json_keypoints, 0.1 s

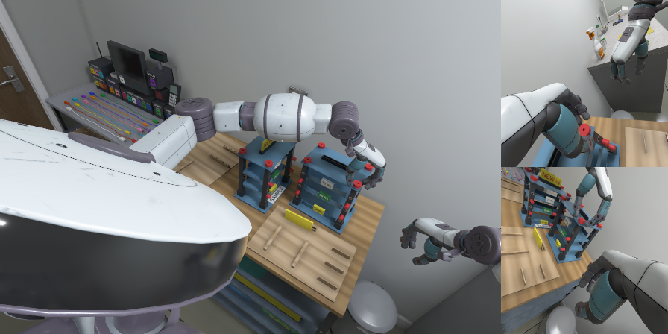R 732 -244 197, 1 0 -100, 67 74 1, 31, tips 22 32 153, 33 84 154, 9 83 154. L 788 -6 271, -2 0 -100, -73 68 2, 35, tips 22 -30 153, 33 -85 154, 9 -85 154. Base. Camera 68 -180 890, 54 51 -67, 72 -69 5
{"right": {"points": [731.3, -244.6, 316.8, 714.9, -262.9, 196.7, 749.2, -225.3, 197.0], "thumb": [21.8, 32.0, 152.7], "index": [33.4, 83.5, 154.5], "middle": [9.3, 83.1, 154.2]}, "left": {"points": [790.4, -6.7, 391.3, 767.9, 12.1, 271.8, 807.9, -25.0, 270.8], "thumb": [21.6, -30.2, 152.7], "index": [33.3, -85.1, 154.4], "middle": [9.4, -85.1, 153.8]}, "base": [0.0, 0.0, 0.000]}

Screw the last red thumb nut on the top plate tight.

{"right": {"points": [731.2, -244.4, 316.6, 714.9, -262.7, 196.4, 749.0, -225.3, 196.8], "thumb": [21.7, 32.2, 152.6], "index": [33.4, 83.4, 154.5]}, "left": {"points": [789.4, -6.4, 391.6, 763.2, 4.0, 271.8, 813.6, -16.7, 271.3], "thumb": [21.4, -30.3, 152.7], "index": [33.4, -84.3, 154.4], "middle": [9.4, -85.2, 153.8]}, "base": [0.0, 0.2, 0.000]}
